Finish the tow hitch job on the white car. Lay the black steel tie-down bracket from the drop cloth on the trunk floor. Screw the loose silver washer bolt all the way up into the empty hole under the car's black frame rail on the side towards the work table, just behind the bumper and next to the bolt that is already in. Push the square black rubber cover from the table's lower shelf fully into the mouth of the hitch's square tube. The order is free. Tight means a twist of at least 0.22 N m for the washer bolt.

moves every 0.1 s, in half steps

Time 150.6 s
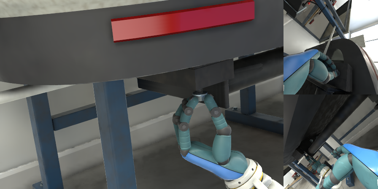C516 R573565409413500450450500587096t515488623i521606624m504606625e702564380 L517547400501400500600501498006t516464624i524442624m505445623e559570329

L498498499502394496500t500491497i499504499m500502499
L498498499502440496500t500501500i500499500m500499500
L499498497501512498500t500503500i500498500m500497500
L499496497500574500500t499503500i500497500m500496500
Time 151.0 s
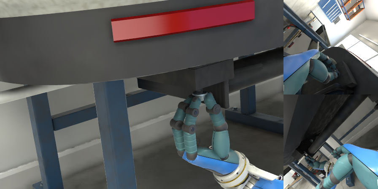C516 R573566409413499450450500587096t515488623i521606624m504606625e702564380 L517547400500400500592500539010t516467624i524441625m505444623e562569341

L501496498500618500500t500501500
L501498498500634500500i500499500
L503500499500636500500
L503498497499636502500t500497500m501498502e392448395
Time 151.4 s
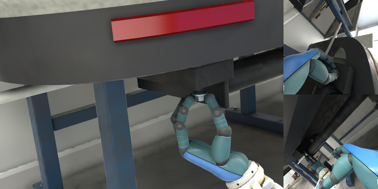C516 R573565409413500450450500587096t515488623i521606624m504606625e702564380 L517547400500400499592500461014t516468624i524439625m505441623e553568319

L503498497499634502500t500497499m501497501
L501496498499632502500t499500501i500499501m501498502
L498498499500600500500t500496499i499500500m500501500
L498498499500556500500t501487496i499505498m500506498
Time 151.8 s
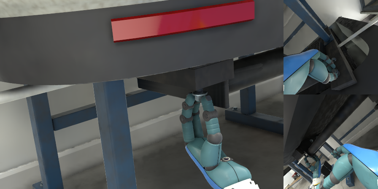C516 R572565409413500450450500587096t515488623i521606624m504606625e702564380 L517547400500400500535500406014t515467624i524438625m506439625e532555307

L500498500500486500500t502477491i498510496m499510495
L502496501500424500500t502476490i499510496m499510495
L501496503500382500500i499508498
L499498502500366500500i499507498m500508497
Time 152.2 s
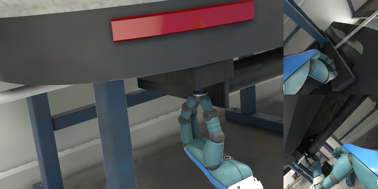C516 R572565408413500450450500587096t515488623i521606624m504606625e702564380 L517547399500400499562501422006t516463623i523442623m506442623e541561309

L499498502498360499500t501479491
L497498501499362497500e593544614
L497498501499362497500
L496498500501362498500t501481492i499506498
